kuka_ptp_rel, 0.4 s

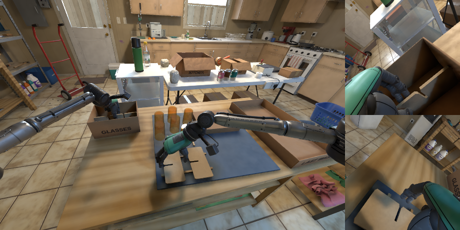R joints 87 59 -93 112 104 -50 -44, 429 -106 44, -1 1 -100, 6 100 1, 84, tips 15 -3 124, 24 96 125, 6 96 126, -10 40 66, -21 39 60. L joints 86 21 -78 55 51 -56 40, 738 130 73, 5 2 -100, -100 2 -5, 16, tips 15 -31 125, 24 -62 125, 6 -62 126, -10 -42 62, -22 -40 56. Torso joints 209. Base. Head -14 28. Camera 163 -22 490, 77 -21 -61, -23 -97 4

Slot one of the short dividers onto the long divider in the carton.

R: GRIP(84.0)
L: PTP_REL {A1 0.26, A2 0.05, A3 0.15, A4 0.13, A5 0.13, A6 -0.34, A7 -0.13}
L: GRIP(16.2)
L: SET_ring({ring_x 0.0, ring_y 0.1, ring_z 3.2})
L: SET_little({little_x -0.2, little_y 0.1, little_z 1.4})
